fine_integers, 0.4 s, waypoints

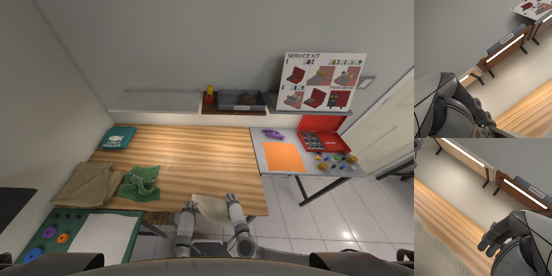R 363 -112 39, 57 10 -82, 80 13 58, 55, tips 13 15 134, 25 87 135, 7 87 135, -11 87 131. L 342 67 88, 75 -6 -65, -65 6 -76, 0, tips 17 -42 134, 26 -54 136, 6 -52 136, -11 -51 132. Base. Head 0 48. Camera 129 0 837, 67 0 -74, 0 -100 0
36307,-11241,3927,17260,20399,6546,5545,1281,1516,13356,2481,8675,13504,650,8687,13511,-1139,8742,13145,34249,6671,8758,-16460,17952,-8190,0,1721,-4250,13423,2582,-5395,13569,629,-5225,13554,-1125,-5138,13155,0,0,0,-15,8392

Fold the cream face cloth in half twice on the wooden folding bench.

38118,-11774,3677,17242,20377,6513,5915,1201,1148,13372,2479,8691,13505,648,8689,13507,-1137,8757,13147,36737,6663,8637,-16772,18232,-7912,0,2313,-8602,10925,1765,-2795,12194,559,-3833,12697,-1126,-5187,13151,0,3,3,-9,8385
